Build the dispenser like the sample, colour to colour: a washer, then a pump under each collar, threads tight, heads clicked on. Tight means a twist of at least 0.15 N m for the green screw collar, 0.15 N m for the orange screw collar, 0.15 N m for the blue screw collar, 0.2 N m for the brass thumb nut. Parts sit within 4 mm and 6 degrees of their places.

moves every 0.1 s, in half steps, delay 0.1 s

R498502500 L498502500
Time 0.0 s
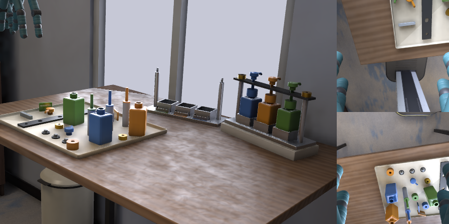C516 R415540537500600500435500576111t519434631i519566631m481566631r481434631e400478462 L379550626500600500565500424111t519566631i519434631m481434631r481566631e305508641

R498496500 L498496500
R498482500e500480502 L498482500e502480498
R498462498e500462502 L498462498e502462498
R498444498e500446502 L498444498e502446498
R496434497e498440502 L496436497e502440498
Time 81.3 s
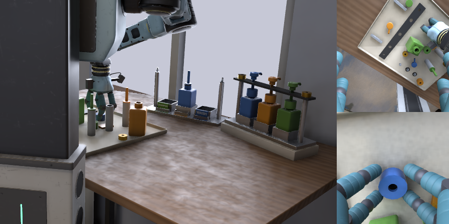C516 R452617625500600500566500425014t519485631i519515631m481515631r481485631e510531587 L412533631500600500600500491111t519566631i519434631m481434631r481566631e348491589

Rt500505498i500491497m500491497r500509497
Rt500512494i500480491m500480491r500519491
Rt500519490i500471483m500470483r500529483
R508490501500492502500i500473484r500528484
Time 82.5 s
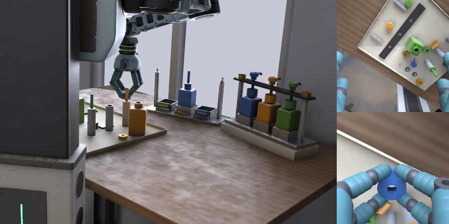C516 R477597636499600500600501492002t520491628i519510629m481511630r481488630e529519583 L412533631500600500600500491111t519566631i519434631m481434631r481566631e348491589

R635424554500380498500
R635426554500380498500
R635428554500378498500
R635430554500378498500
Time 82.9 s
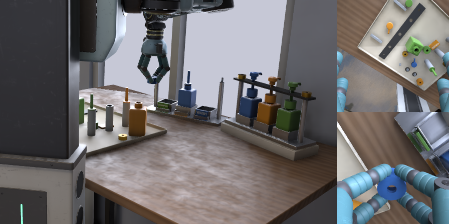C516 R499585645500600501584500554002t520491628i519510629m481511630r481488630e536515579 L412533631500600500600500491111t519566631i519434631m481434631r481566631e348491589

R635436554500378498500
R626448548500388500500
R605466541500406500500
R573482528500432498500
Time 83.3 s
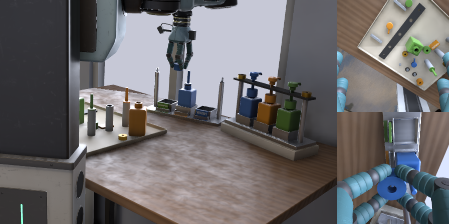C516 R519576654499600500537500593002t520491628i519510629m481511630r481488630e537513579 L412533631500600500600500491111t519566631i519434631m481434631r481566631e348491589

R540494514500460498500
hold
hold
hold
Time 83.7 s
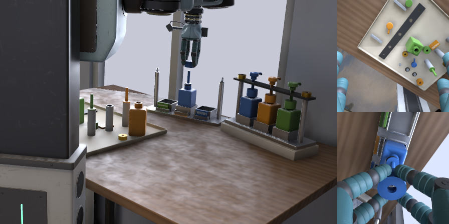C516 R524575656499600500521500598002t520491628i519510629m481511630r481488630e535513580 L412533631500600500600500491111t519566631i519434631m481434631r481566631e348491589

R498502498502500498500
hold
hold
R499500496500500500500
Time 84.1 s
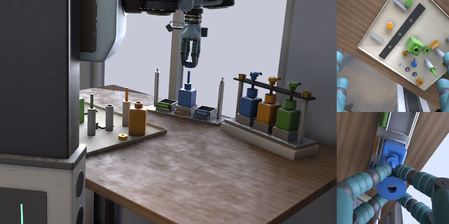C516 R524575656500600501521499598002t520491628i519510629m481511630r481488630e535513580 L412533631500600500600500491111t519566631i519434631m481434631r481566631e348491589

R499504496
R498520498500500498500
R498540500499500496500
R498554500
R498556498
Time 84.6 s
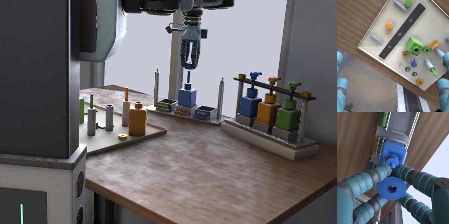C516 R524579656501600500521500598002t520491628i519510629m481511630r481488630e534515581 L412533631500600500600500491111t519566631i519434631m481434631r481566631e348491589

R498542498500500498500
hold
hold
hold
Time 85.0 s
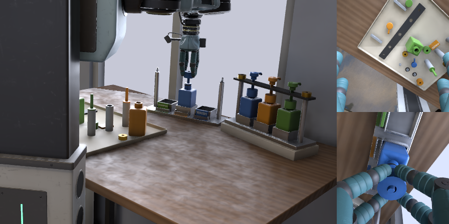C516 R524585656502600500521500598002t520491628i519510629m481511630r481488630e533517581 L412533631500600500600500491111t519566631i519434631m481434631r481566631e348491589

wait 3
R499500496
R497500495
hold
hold
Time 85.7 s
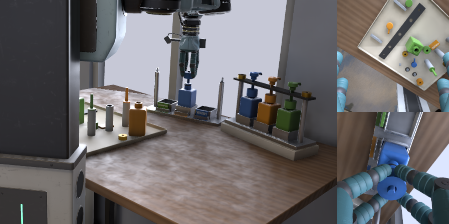C516 R524585656502600500521500598002t520491628i519510629m481511630r481488630e533517581 L412533631500600500600500491111t519566631i519434631m481434631r481566631e348491589

hold
R501514496
R501528496i501476486m501474484r501528483
R501534496
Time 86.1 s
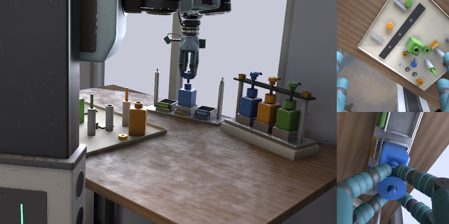C516 R524586656502600500521500598002t520491628i519510629m481511630r481488630e533518581 L412533631500600500600500491111t519566631i519434631m481434631r481566631e348491589

R500534498
R500528498
R498524498
R499518496
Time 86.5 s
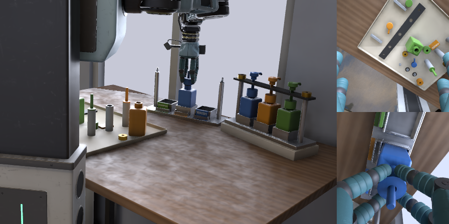C516 R524591656502600500521500598002t520491628i519510629m481511629r481488629e532520581 L412533631500600500600500491111t519566631i519434631m481434631r481566631e348491589

hold
R500508498
hold
Ri501477486m501475485r501527484
hold
R500502498502524500500
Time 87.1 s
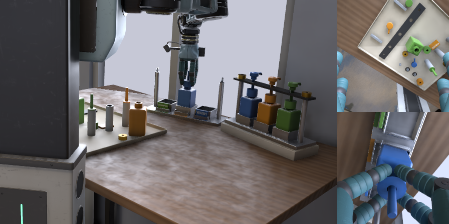C516 R524592656502600500520500598001t520491628i519509629m481510629r481488629e532521582 L412533630500600500600500491111t519566631i519434631m481434631r481566631e348491589

R500502498502568500500
R500502498502612502500e493490503
R500502498502638502500
R500502498504650503500
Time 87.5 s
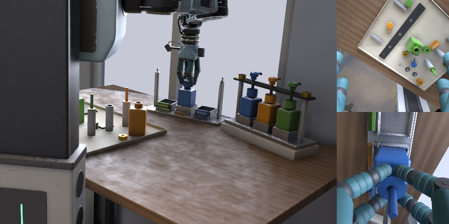C516 R524592656502600500554499584001t520491628i519509628m481510629r481488629e531520582 L412533631500600500600500491111t519566631i519434631m481434631r481566631e348491589

R500502498504652503500
R498502498504652503500
R498502498502652502500t498512494i501477487m501475486r501527484
R498502498502652502500
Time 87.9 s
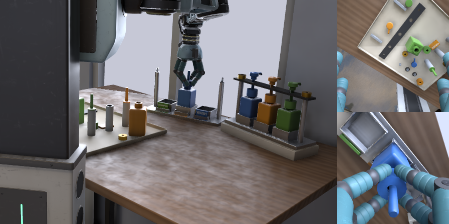C516 R524593656501600500599499517002t520491628i519509629m481510629r481488629e532520582 L412533631500600500600500491111t519566631i519434631m481434631r481566631e348491589

R498502498502652502500
R498502498502652500500i501477486m501475486r501527484
R498502498500652500500i501477486m501476486r501527484
R498502498500652500500i501477486m501476486r501527484
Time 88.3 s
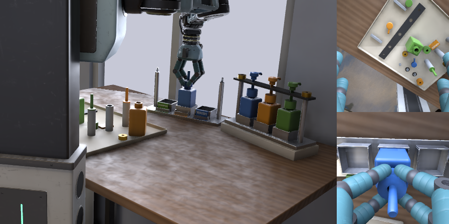C516 R524593656500600500579500439002t520491628i519509629m481510629r481488629e532520582 L412533631500600500600500491111t519566631i519434631m481434631r481566631e348491589

R498502498500652500500i501477486m501476486r501527484
R500502498500652500500i501477486m501476486r501527484
R500502498500654500500i501477486m501476486r501527484
R500502498500654500500i501477486m501476486r501527484
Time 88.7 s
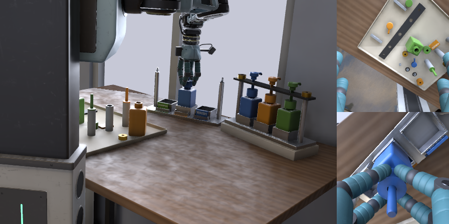C516 R524593656499600500508500400002t520491628i519509629m481510629r481488629e532520582 L412533631500600500600500491111t519566631i519434631m481434631r481566631e348491589

R500502498500652498500i501477486m501476486r501527484
R500502498500652498500i501477486m501476486r501527484
R500502498500652498500i501477486m501476486r501527484
R500502498500652500500i501477486m501476486r501527484
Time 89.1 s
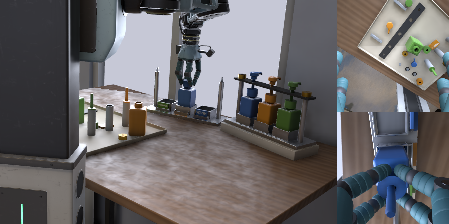C516 R524593656500600500432500427002t520491628i519509629m481510629r481488629e532519582 L412533631500600500600500491111t519566631i519434631m481434631r481566631e348491589

R501502496500652500500i501477486m501476486r501527484e493492505
R501502496500652500500i501477487m501476486r501527484
R501502496500652500500i501477487m501476486r501527484
R501502496500628500500t498513494i501477487m501476486r501527484
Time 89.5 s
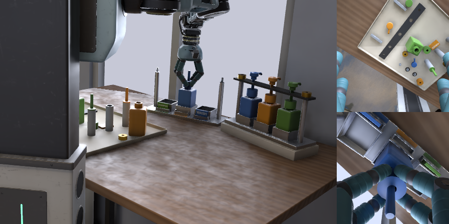C516 R524593656500600501400500501002t520491628i519509628m481510629r481488629e532518582 L412533631500600500600500491111t519566631i519434631m481434631r481566631e348491589

R501502496500584500500i501477486m501476486r501527484
Ri501477486m501476486r501527484
Ri501477486m501476486r501527484
Ri501477486m501476486r501527484
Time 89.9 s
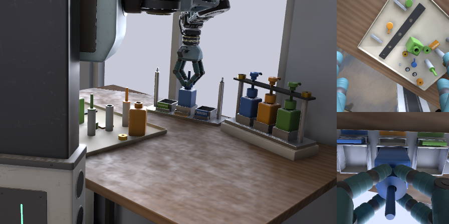C516 R524593656500600501411500546002t519491628i519509628m481510629r481488629e532518582 L412533631500600500600500491111t519566631i519434631m481434631r481566631e348491589

Ri501477486m501476486r501527484
Rt499510495i501482490m501481490r501521489
Rt500503498i500494497m500493497r500507497
Rt500499500i500501500m500501500r500499500
Rt500497500i500503500m500503500r500497500
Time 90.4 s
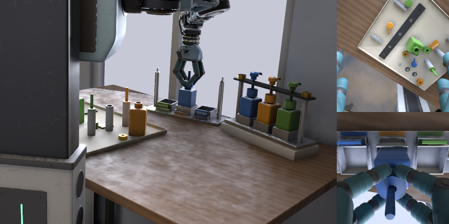C516 R524593656500600501411500546003t520490628i519510629m481511629r481487629e532518582 L412533631500600500600500491111t519566631i519434631m481434631r481566631e348491589

Rt499495500i500504500m500504500r500496500
Rt499490502i500509501m500508501r500492501
Rt499488503i500511502m500510502r500490502
R498500498t498488503i500508502m500507502r500491502
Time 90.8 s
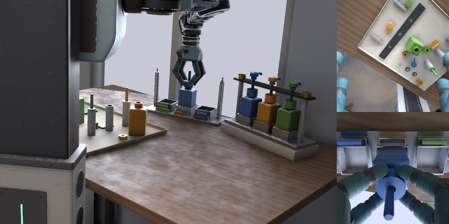C516 R524593656500600500411500546017t519483629i519516629m481517630r481482630e532518582 L412533631500600500600500491111t519566631i519434631m481434631r481566631e348491589

R498500498500494500500t499496501m500504501r500497501
R498498498500454500500m500501500
R498498498500410500500t500502500r500502500
R499498496500372500500
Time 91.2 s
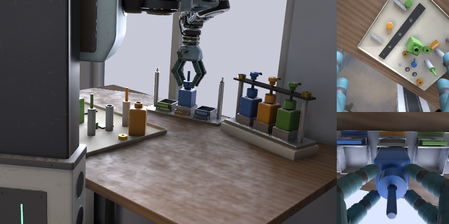C516 R524593656500600500407500536029t518476631i519522631m481522631r481476631e531518582 L412533631500600500600500491111t519566631i519434631m481434631r481566631e348491589

R501500496500356500500r500501500
R499500496500350500500
R500500498500348500500
R498500498500348500500
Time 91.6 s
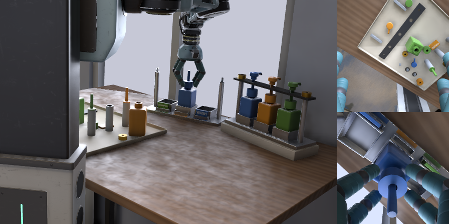C516 R524593656500600500408500461028t518477631i519522631m481522631r481478631e532519582 L412533631500600500600500491111t519566631i519434631m481434631r481566631e348491589

R498500498500348500500
R499502496500348500500
R499500496502348500500
R499500496502348500500
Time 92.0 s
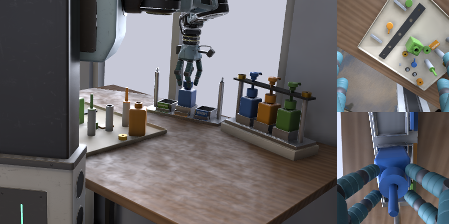C516 R524593656500600500467499406028t518477631i519522631m481522631r481478631e531520582 L412533631500600500600500491111t519566631i519434631m481434631r481566631e348491589

R498500498502348500500
R500500498502348500500
R500500498500348498500
R500500498500348498500
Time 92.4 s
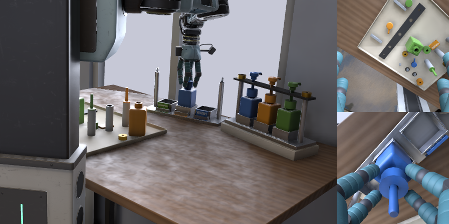C516 R524593656500600500556500417028t518477631i519522631m481522631r481478631e532520582 L412533631500600500600500491111t519566631i519434631m481434631r481566631e348491589

R499502496500348500500
R499502496500348500500
R499502496502348500500
R498500498502348500500e495494505
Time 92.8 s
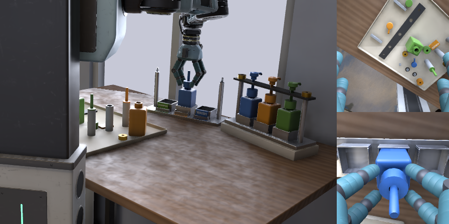C516 R524593656500600500597500475028t518477631i519522631m481522631r481478631e532521581 L412533631500600500600500491111t519566631i519434631m481434631r481566631e348491589

R498500498500348500500
R500500498500348500500
R501500496500348500500
R501500496500348500500
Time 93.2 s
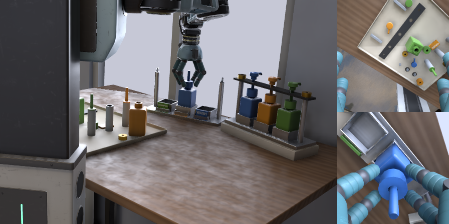C516 R524593656500600500584500555028t518477631i519522631m481522631r481478631e532520582 L412533631500600500600500491111t519566631i519434631m481434631r481566631e348491589

R499500496500356500500
R499500496500394500500
R498500498500438500500
hold
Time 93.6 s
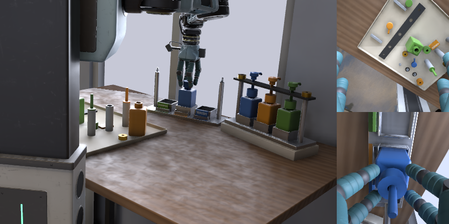C516 R524593656500600500527500596028t518477631i519522631m481522631r481478631e532521581 L412533631500600500600500491111t519566631i519434631m481434631r481566631e348491589

hold
hold
hold
Rt500506500i500495500m500495500r500505500
hold
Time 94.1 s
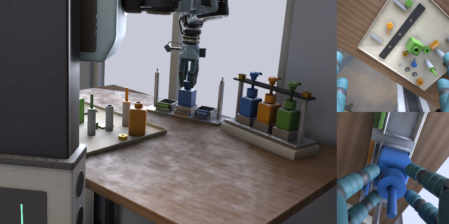C516 R524593656500600500520500598028t518478631i519522631m481522631r481478631e532521581 L412533631500600500600500491111t519566631i519434631m481434631r481566631e348491589

Rt500506500r500505500
Rt500506500i500495500m500495500r500505500
Rt500506500i500495500m500495500r500505500
Rt500506500r500505500
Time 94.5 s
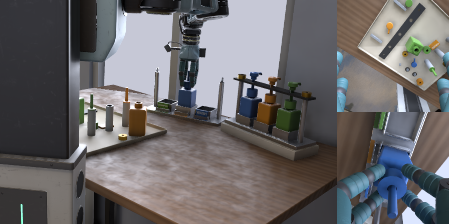C516 R524593656500600500520500598014t518486631i519516631m481516631r481483631e532521581 L412533631500600500600500491111t519566631i519434631m481434631r481566631e348491589

Rt500501500i500495500m500501500r500500499
Rt500505498i500494498m500493498r500507498
Rt500512494i500483492m500480492r500519492
Rt500516492i500479489m500475488r500524488
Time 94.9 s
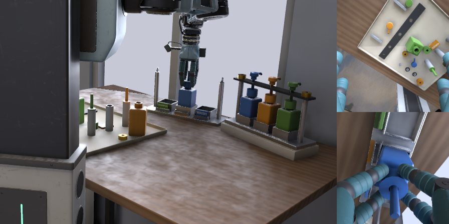C516 R524593656500600500520500598006t518490631i519512630m481514631r481486631e532521581 L412533631500600500600500491111t519566631i519434631m481434631r481566631e348491589

R499502496500526500500r500522489
R499502496500570500500
R499502496500612500500i500480490m500478489r500521490
R499502496500638500500t499514494i500479489m500476488r500523489
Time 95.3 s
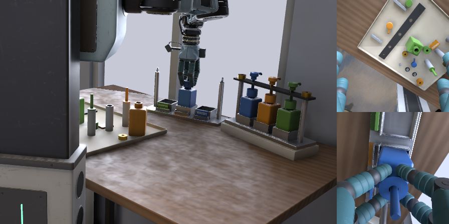C516 R524593656500600500547500588003t519491630i519511630m481512630r481488630e532521582 L412533631500600500600500491111t519566631i519434631m481434631r481566631e348491589

R499502496500648500500t499516492i500476487m500474485r500525486
R499502496500650500500t499518491i500474485m500471483r500528484
R498502498502652500500
R498502498502652500500
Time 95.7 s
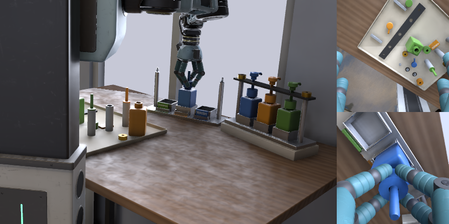C516 R524593656500600500596500527002t519492630i519510630m481512630r481489630e532521581 L412533631500600500600500491111t519566631i519434631m481434631r481566631e348491589

R498500498502652500500
R498500498500652500500
R500500498500652500500
R498500498500652500500e493492505
